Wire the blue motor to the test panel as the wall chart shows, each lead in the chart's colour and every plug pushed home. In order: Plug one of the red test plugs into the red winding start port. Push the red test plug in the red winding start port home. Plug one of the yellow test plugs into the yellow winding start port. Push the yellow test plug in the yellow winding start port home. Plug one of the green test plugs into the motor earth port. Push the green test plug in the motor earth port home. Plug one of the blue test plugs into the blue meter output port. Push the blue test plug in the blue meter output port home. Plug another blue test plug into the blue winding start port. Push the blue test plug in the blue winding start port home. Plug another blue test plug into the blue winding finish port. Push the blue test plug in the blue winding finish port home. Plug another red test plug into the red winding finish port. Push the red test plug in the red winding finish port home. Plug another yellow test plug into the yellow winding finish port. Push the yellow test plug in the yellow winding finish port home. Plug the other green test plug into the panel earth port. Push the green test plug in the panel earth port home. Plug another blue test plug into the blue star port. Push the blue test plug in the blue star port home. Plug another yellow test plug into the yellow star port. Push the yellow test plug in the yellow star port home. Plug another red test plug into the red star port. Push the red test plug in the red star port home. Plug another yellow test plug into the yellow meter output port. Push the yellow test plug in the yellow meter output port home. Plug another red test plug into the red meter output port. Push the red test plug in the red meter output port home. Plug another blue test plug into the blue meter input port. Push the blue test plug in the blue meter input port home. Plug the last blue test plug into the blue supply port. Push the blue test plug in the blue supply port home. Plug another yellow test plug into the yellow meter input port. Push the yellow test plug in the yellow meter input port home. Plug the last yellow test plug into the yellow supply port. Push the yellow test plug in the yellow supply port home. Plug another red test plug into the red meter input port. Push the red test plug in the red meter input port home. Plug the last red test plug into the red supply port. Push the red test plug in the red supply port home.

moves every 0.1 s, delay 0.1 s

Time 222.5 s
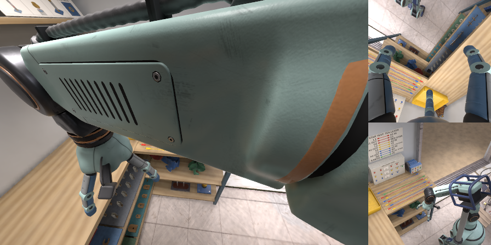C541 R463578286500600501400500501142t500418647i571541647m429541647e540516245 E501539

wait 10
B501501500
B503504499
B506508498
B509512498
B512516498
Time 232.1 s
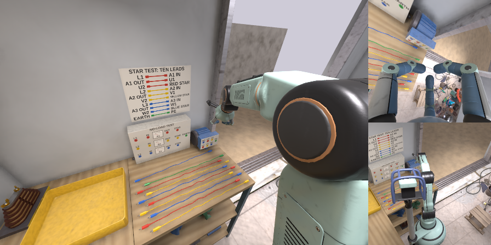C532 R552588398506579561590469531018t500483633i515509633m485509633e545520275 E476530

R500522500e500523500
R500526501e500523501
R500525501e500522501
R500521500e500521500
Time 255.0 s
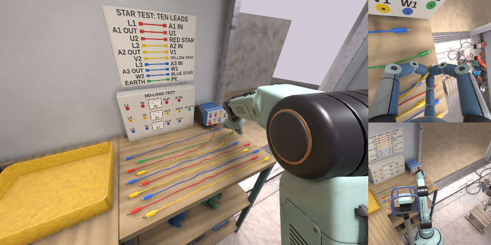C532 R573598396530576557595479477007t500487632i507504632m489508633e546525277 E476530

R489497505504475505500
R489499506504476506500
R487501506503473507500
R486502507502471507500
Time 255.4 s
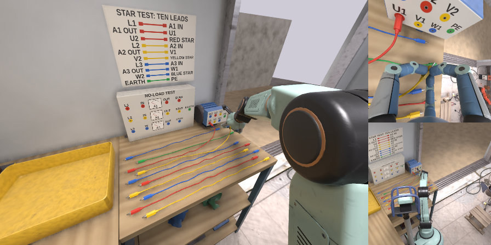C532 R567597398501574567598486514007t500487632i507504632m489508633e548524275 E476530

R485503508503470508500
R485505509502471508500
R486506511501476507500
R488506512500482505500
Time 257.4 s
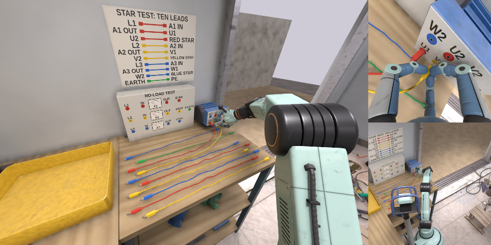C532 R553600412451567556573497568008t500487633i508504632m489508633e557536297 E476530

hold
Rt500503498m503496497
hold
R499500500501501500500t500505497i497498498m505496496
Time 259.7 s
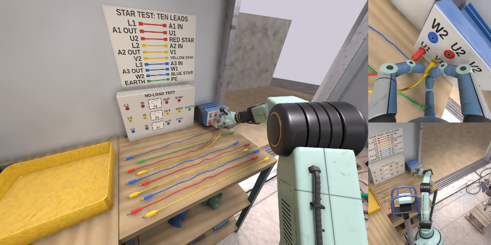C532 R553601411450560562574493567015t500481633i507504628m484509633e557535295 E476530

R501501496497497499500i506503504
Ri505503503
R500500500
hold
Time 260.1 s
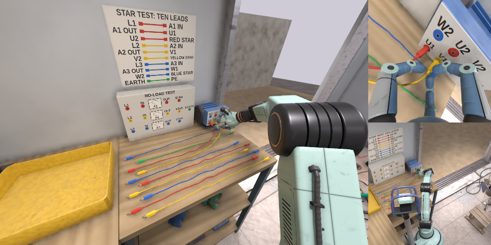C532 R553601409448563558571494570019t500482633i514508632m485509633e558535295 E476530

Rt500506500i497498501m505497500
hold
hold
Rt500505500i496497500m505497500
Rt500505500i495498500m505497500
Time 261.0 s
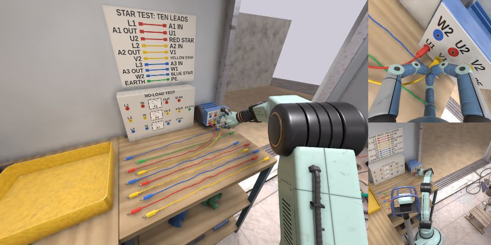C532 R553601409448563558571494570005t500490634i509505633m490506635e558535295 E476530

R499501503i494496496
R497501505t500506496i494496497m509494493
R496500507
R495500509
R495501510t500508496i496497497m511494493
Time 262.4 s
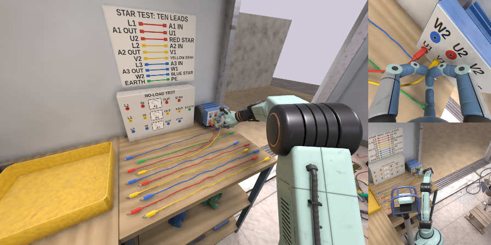C532 R553601411448563558571494570006t500487632i507504629m490506632e558536296 E476530

R505497492t500498500i506503502m497501500
R508493491500501499500i502501500
R510489490500506498500i499500500
R512487491499512496500
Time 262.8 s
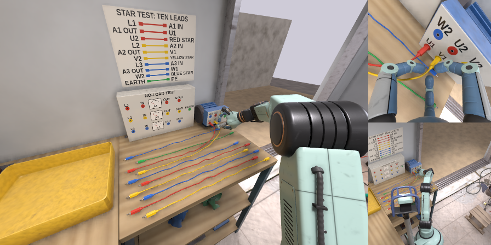C532 R555600407449563559572494569021t500482632i517509633m484509632e558534293 E476530

R512488493498520493500
R512492496497526490500
R512496497496528490500
R512499498495527491500
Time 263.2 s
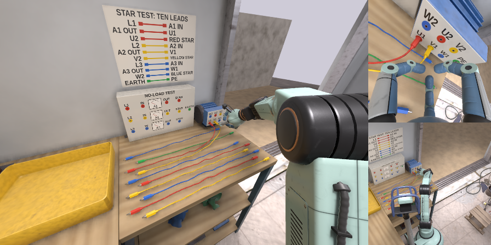C532 R561595405473568568587487547020t500482632i515509633m484509632e552527283 E476530

R511502498495527491500
R510506498494526492500
R510509499494525493500
R511513500493527493500
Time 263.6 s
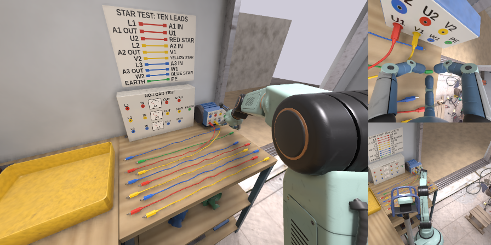C532 R567596404508575566597479512020t500482632i515509633m484509632e548526280 E476530

R511516500493527493500
R509514500495521494500
R506510500497514496500
R503505499498507498500
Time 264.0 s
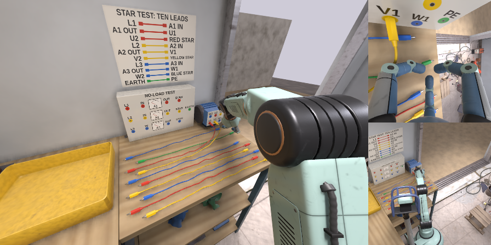C532 R572602403536578551593470480020t500482632i515509633m484509632e546530287 E476530

hold
hold
hold
R501501501t500499500i501500500m499501500
R503506504
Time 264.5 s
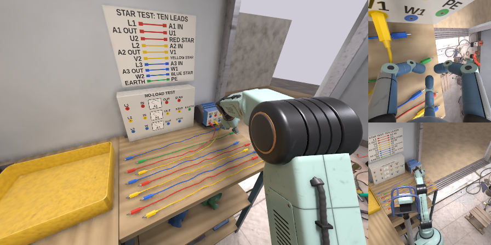C532 R573603403540578548591468475020t500482632i515509633m484509632e545531289 E476530

R505511507
R508516511500501500500
R509520512
R507520510
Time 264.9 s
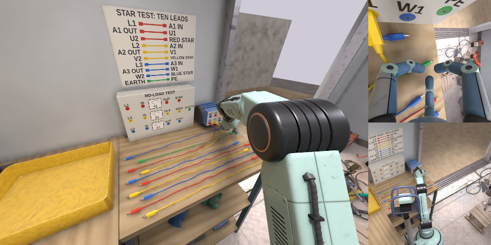C532 R575607406540578547591468474022t500481632i516509633m483509632e546533293 E476530

R504517505
R502511502
R501506501
hold
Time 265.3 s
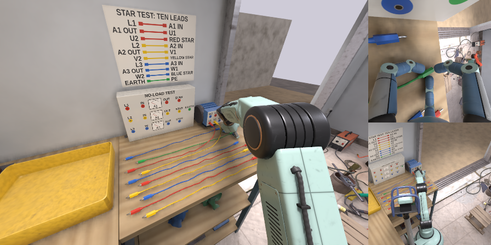C532 R577614408540578547591469474022t500481632i516509633m483510632e547536297 E476530

R501504500t500499501
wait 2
Rt500504501i495497500m503497501
hold
Rt500505500m504497500
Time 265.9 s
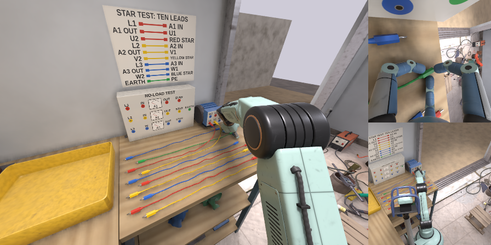C532 R577614408540578547592469474018t500483632i514508633m485509633e547536297 E476530

Rt500504500i495497500m504497500
Rt500504500i495497500m500499500
Rt500499501i495497500
Rt500498500i495497499
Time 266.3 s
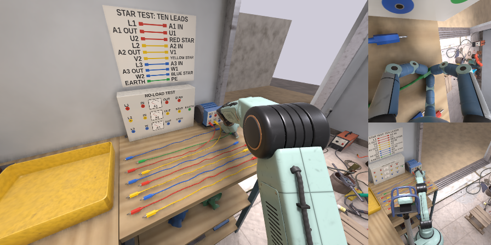C532 R577615408540578547591469474009t500487633i509505633m488509633e547537297 E476530

Rt500502499i498499498m503497498
Rt500505497i496498496m506496496
hold
R500501500t500504498i496498498
R500497500i498499500
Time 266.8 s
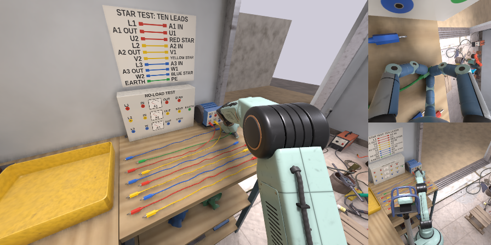C532 R577615408540578547591469474007t500487632i507504631m488509633e547537297 E476530

R499489499i499500501
R497479497t500503498i501501502m504496497
R496474495
R496477494m504495497
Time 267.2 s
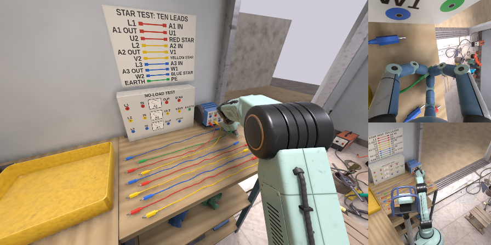C532 R576610408541578547591468474007t500488633i506503631m488509633e546535295 E476530

R497483496
hold
hold
hold
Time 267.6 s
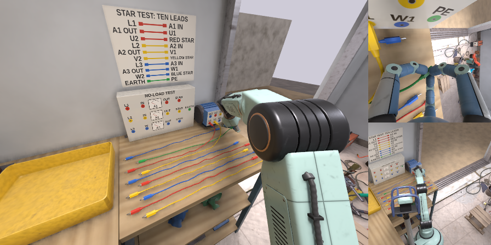C532 R575603406541578547591468474007t500487633i507504632m488508633e546533292 E476530

hold
R500498500500496500500
R500497501500491500500
R501494501501484500500
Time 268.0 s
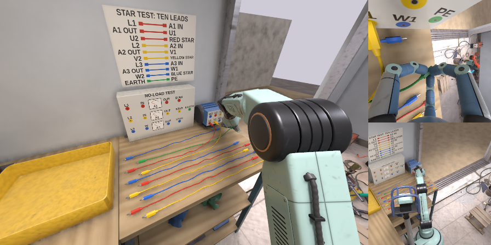C532 R575603406538578549592468478007t500487633i507504632m488508633e546533291 E476530

R501493501501477499500
R501490502502473499500
R501489502502471499500t500504497m505494495
R502489502502470500500
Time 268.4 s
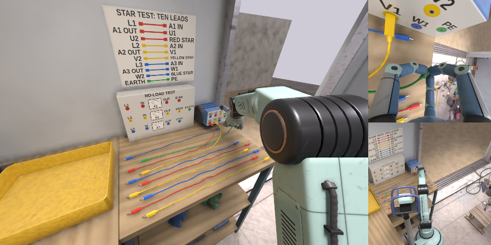C532 R575599407520577561594467511007t500487633i507504632m488508633e548529287 E476530

R501489502502470500500i500499500
R501490503503469500500
R501492503503469500500
R501495503503470501500
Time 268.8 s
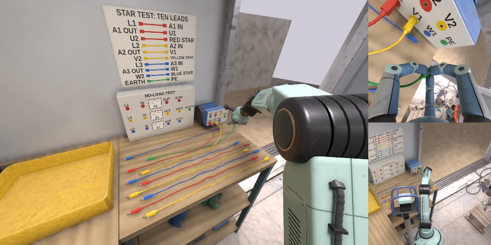C532 R575595408492575566580465549007t500487633i507504632m488508633e553529286 E476530

R500497504503472501500
R498500507502477501500
R497502509501483501500
R497502508501491500500m504495496
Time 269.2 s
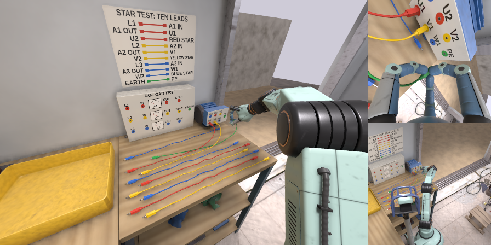C532 R574594410467573561557464574007t500487633i507504632m488508633e560533292 E476530

R497502507500497500500t500503498i500500501m504496497
R497501504500499500500
hold
hold
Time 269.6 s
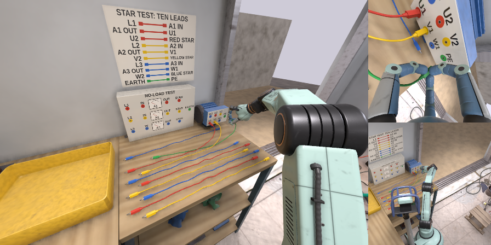C532 R572594413464572559553463577007t500487633i507504633m488508633e562536296 E476530

R498500504
R497500508501499500500
R496501511
R495501512501499501500
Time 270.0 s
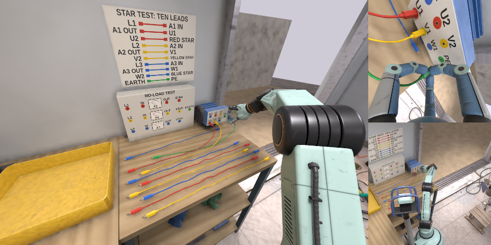C532 R572594415464572559552463577008t500487633i507504633m488508633e562537297 E476530

R495500511
R496500509
R497500506
R498500504
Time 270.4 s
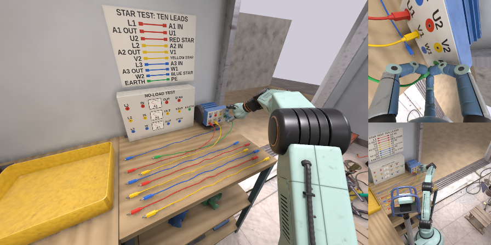C532 R570594419463571559552463577008t500487633i507504633m488508633e563540301 E476530

hold
R500500502m503496497
R500500501
Rt500503498i499500498m504497497
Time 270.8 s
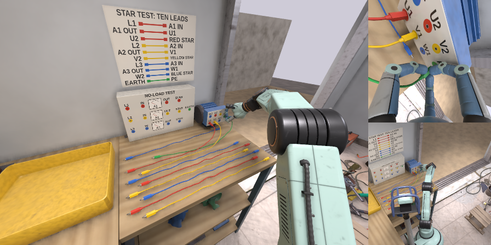C532 R569594420463571560552463577008t500487633i507504633m487507633e563541302 E476530

hold
hold
R500500501504500502500i499500499
R500500501508500503500t500505497i497498498m506496496
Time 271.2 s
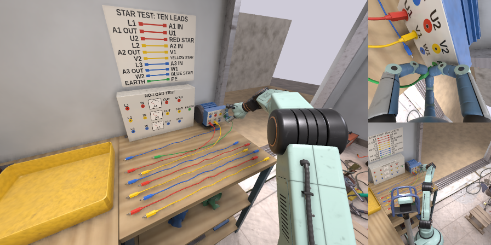C532 R569594420463571560552462577007t500487633i506504631m487507633e563541301 E476530

R499500501508500504500t500506496i496498497m507495495
R498499502507500503500
R498499504t500507495i497498497m509494493
R498500504t500508494i496498497m511494492
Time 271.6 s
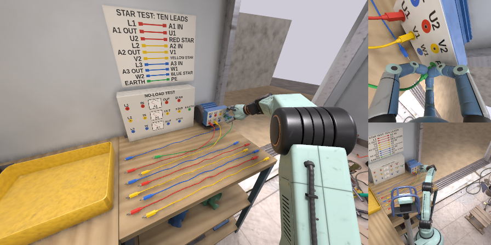C532 R569594421460562567554456572005t500487633i504502629m487507633e562539299 E476530

Rt500509494i495497497m512493491
R498500503t500510493i495497497m514492490
Rt500511492i494496496m515491488
Rt500512491i493496496m516491488
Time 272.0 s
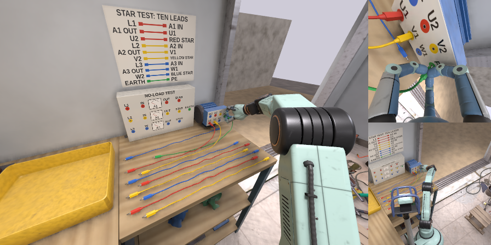C532 R569594421460562568554456572004t500487633i503501628m487507633e562539300 E476530

R498500502501500501500i494496496
R498500501503500502500
R499500501505500502500
R498500502505500502500
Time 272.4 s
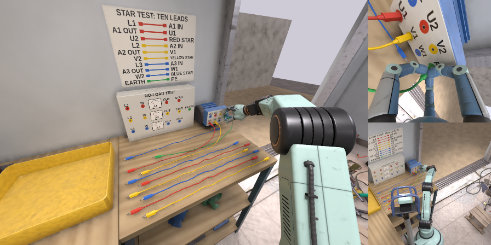C532 R569594422459559569555455571004t500487633i503501628m487507633e562539300 E476530

R497500504
hold
hold
Ri495497498m516492487
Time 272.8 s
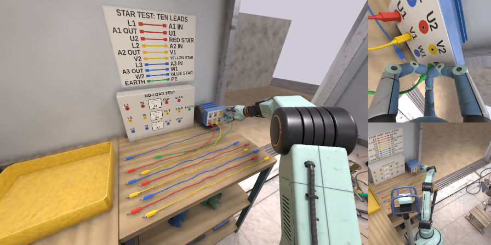C532 R569594422458556571555454569004t500487633i502501628m487507633e562539299 E476530

hold
Rt500510493i497498499m513494491
Rt500503498i499499500m505498498
R498500502t500499500i501500500m499500500
R499500500t500497500i503502500m497502500
R500501498499501500500t500495500i505503500m495503500
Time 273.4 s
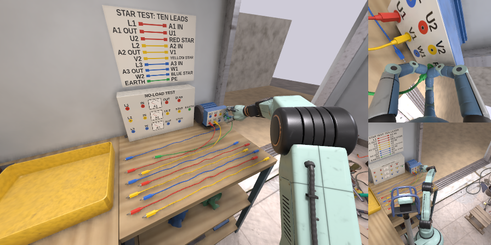C532 R568594422458556571555453569005t500486633i503501628m487507633e562539299 E476530

R502502494495505500500t500495500i510506503
R504502490492508499500t500497500i509506504m499501500
R504502490491509498500t500500499i508505503
R504503491492508498500i504503502m502499499
